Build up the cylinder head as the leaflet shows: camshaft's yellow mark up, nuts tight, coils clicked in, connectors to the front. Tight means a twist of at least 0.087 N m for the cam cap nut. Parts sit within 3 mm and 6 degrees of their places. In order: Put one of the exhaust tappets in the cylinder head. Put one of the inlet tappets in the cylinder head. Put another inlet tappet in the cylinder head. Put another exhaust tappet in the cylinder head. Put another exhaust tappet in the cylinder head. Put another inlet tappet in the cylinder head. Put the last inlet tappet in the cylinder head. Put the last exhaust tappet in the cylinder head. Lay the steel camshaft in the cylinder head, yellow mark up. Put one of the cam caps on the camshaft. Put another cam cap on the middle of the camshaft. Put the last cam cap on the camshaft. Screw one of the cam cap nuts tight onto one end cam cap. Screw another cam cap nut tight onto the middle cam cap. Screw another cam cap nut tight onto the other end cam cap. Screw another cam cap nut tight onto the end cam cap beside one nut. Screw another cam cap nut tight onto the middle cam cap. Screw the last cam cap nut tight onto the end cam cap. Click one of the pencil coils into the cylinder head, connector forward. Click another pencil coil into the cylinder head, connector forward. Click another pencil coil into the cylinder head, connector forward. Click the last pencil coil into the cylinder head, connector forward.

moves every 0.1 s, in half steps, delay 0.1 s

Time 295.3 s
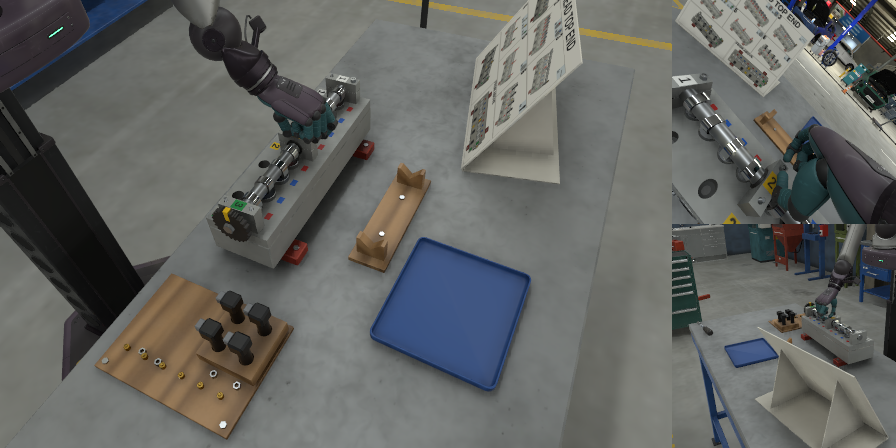C550 R483641420503600499598497482006t518532606i518562608m506543572r491540565l478540558e425508438

Rm500500502
hold
hold
R498498499500474500500e503496455
R498498499500448500500t500502500i500497499m500501500r499500499l500500499
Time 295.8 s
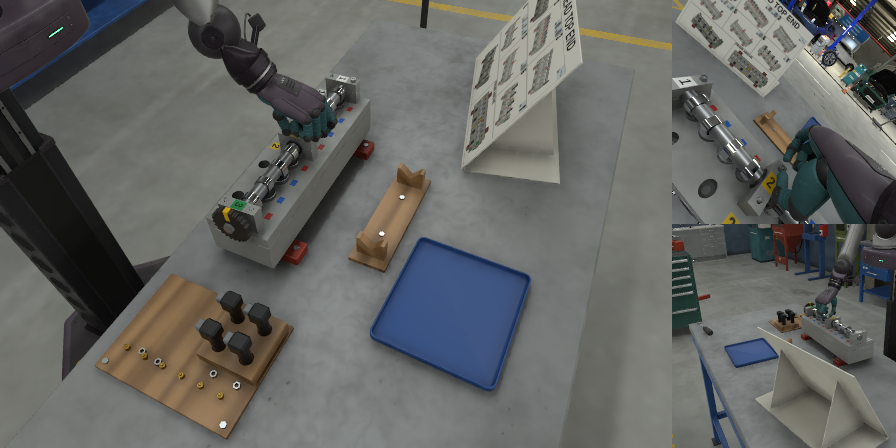C550 R483640420503600499598497482006t518532606i518562608m506543574r491540566l479539560e425508437

R499498498500426500500t500500501i500499499r499500500l500499500
R499498498502420499500i500499500l500499500
R498498499502424499500l500500501
R498496499502434499500
R500494500501444498500e475526372
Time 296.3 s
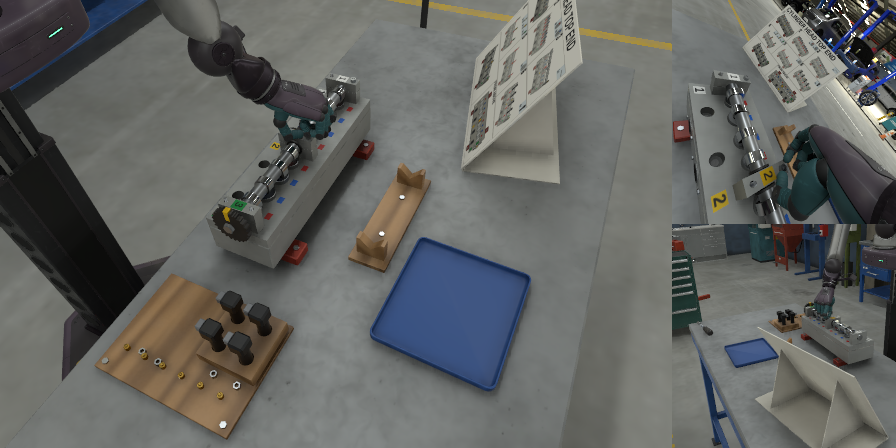C550 R483641420502600501595498533005t518532607i518561608m506544574r490540566l479539560e423509405

R502494499501446498500e488522427
R502498499501434498500e509522488
R500502500502422501500l500500499
R494508500501420502500
R492508500499430502500t500505500i501495500
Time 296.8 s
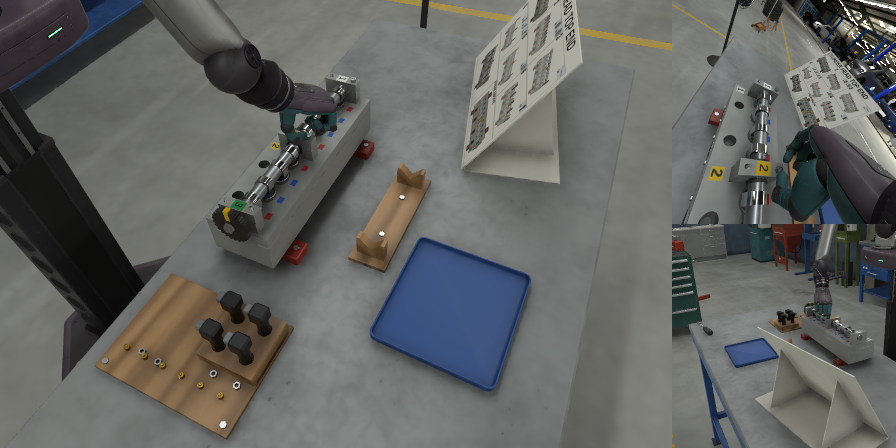C550 R484640420503600502569496572005t518532607i518561608m506544574r490540566l478539560e424513400

R493504496499454502500
Ri501495500
Rt500498499i500499499
Rt501506495i501491494m500500499r500500498l501500499
R498500499t502515490i503484489m500500497r500500497l501500497
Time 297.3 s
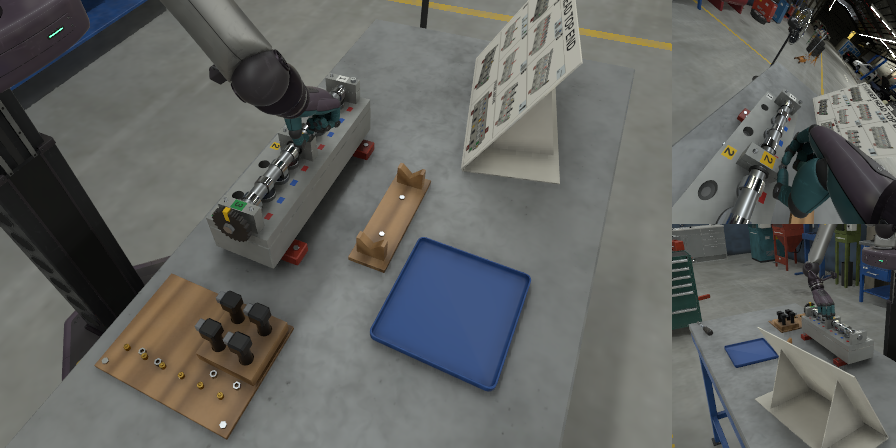C550 R483641420501600503548497588000t518536606i518557608m506544574r490540566l478539559e426516402

R497500497500506500500t503520487i505480485
R499498498501530498500m500500497r500500497l501500497
R499498498501554498500i505479485m500500497r500500497
R499498498501574498500t503520487m500500497l501501498
R499498498500578500500m500500497r500500497l500500498
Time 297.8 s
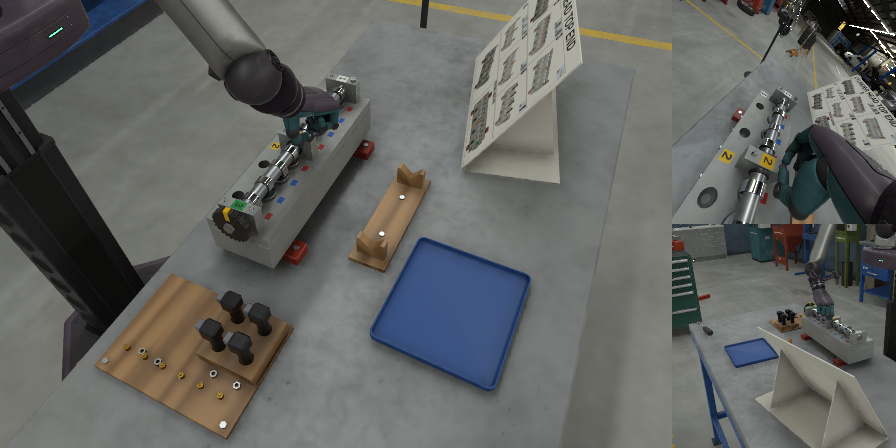C550 R483641420502600503564496577000t518537606i518557608m507544569r490540561l479539555e424513399

R497500497500570500500
R494502498499558502500m500500497r500501497l500500498e495484511
R494502498499550502500e513480569
R494502498499538502500t504521486m500500497r500501498l500501498
R496500499498522499500t504518488i504481487
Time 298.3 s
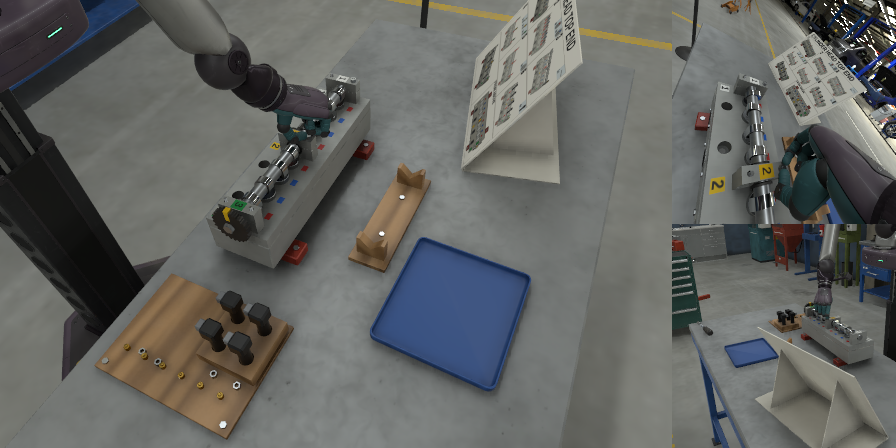C550 R483641420503600502591497540000t516536606i518557608m507544565r490541558l479540553e422509403

Rt503508496i502492496m500501500l501500500
Rt501499500i500501500m500500502r500500501l500499501
Rt501497500i499503500
Rt500495501i499505500
R496500499t500496500
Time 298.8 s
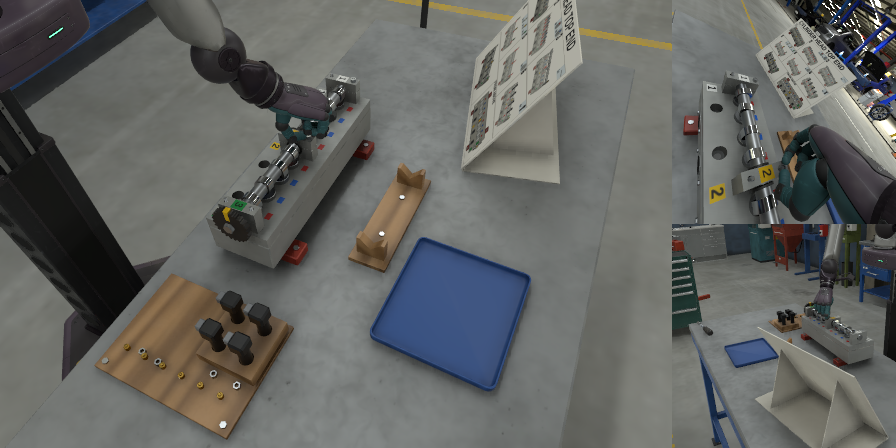C550 R483641420503600501594497534002t516534606i518559608m507544566r490541558l478539553e423509406

Rt500499500m500500501r500500501l501500501
Rt501500500m500499504r500500502l501499502
Rm500500506l501500505
Rm500500506r500500502
Rt501500500m500500504r500500502l500500502
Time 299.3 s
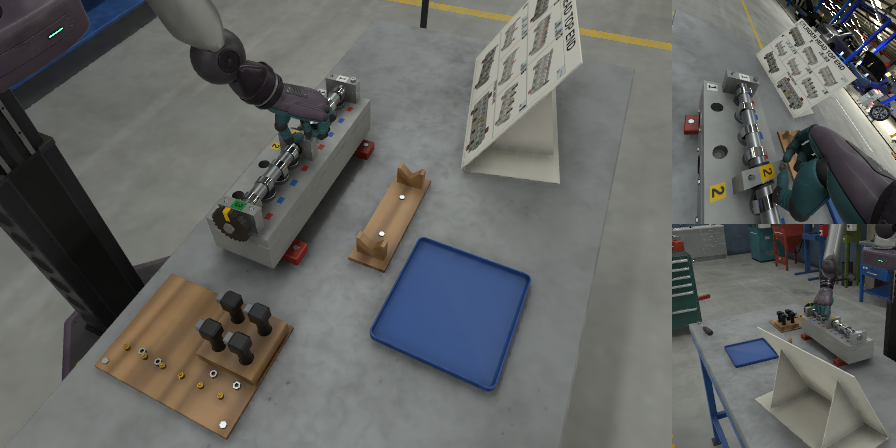C550 R483641420503600501594497534006t517532606i518562608m507544572r490541561l479539557e423509406

R498496499r500500502l500500502
R498492499m500500501r500500502
Ri499500499r500500502
Rm500500501r500500502l500500501
Rr500500502
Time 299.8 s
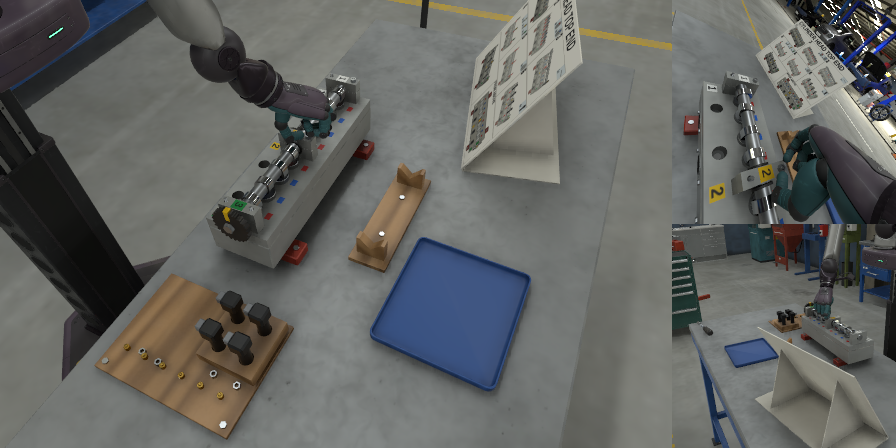C550 R483641420503600501594497535006t517532606i518562608m507543574r490541565l478539559e423508406

Rr500500502
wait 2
R496470499t500498500i500501500
R492444492
R476430467500494500500i500501500
R456438439500488500500e427462405
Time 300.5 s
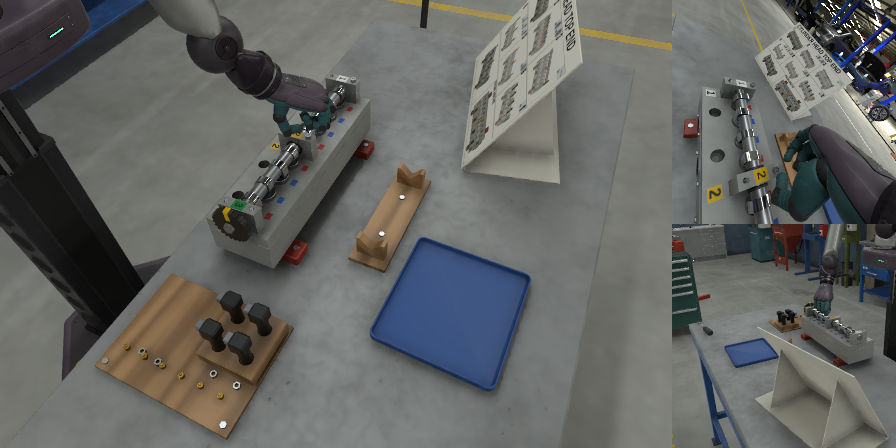C550 R481632417503600501593497536008t517530606i518563608m507543574r490541566l478539559e418503402

R441460410500480500500e427476399
R432480396500478500500e440486420
R423498389499476502500e456492445
R419502388499476504500e468494463
R420502386499476504500
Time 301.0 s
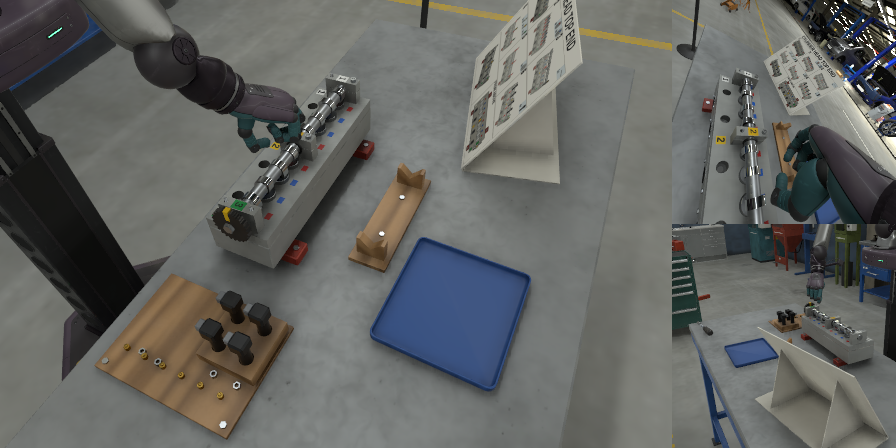C550 R468629397503600500587497549008t517530606i518563608m507543574r490541566l478539559e405499386

R420502386499476502500
R420502386499476502500
R420502386499476502500
R422502387499476502500
R424502387499474502500e480524456
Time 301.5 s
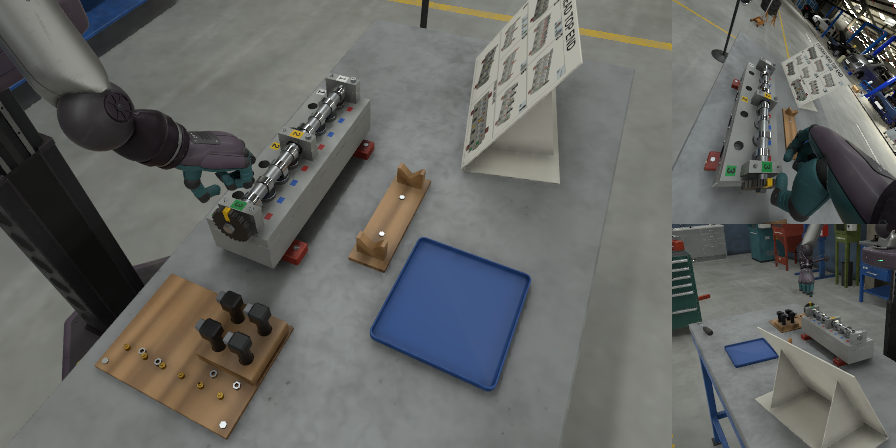C550 R452629373502600500577499564008t517530606i518563608m507543574r490541566l478539559e400500379

R424508387499472502500e482532450
R424514387499470502500e485540447
R427530390499472502500e490554442
R432546396499474502500e493568438
R439564402499476502500e496582435
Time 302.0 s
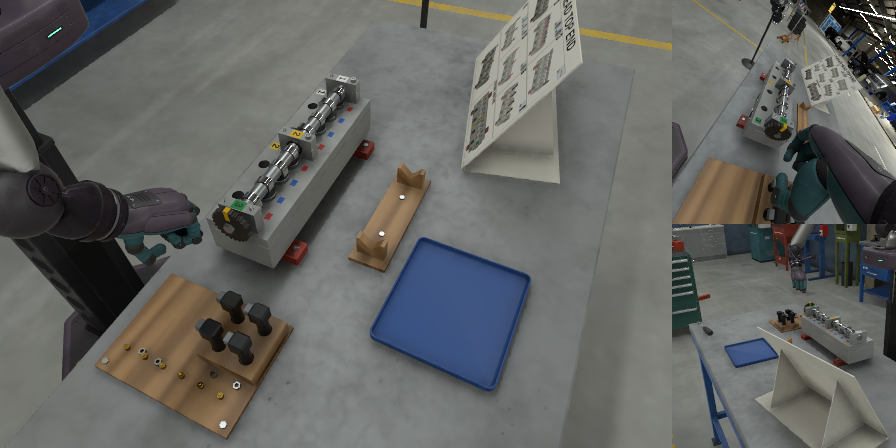C550 R435635347501600500561500579008t517530606i518563608m507543574r490541566l478539559e397510368

R443580409499476502500e498596435
R451594419500474500500
R457604433500476500500
R469612453498482499500
R482614473
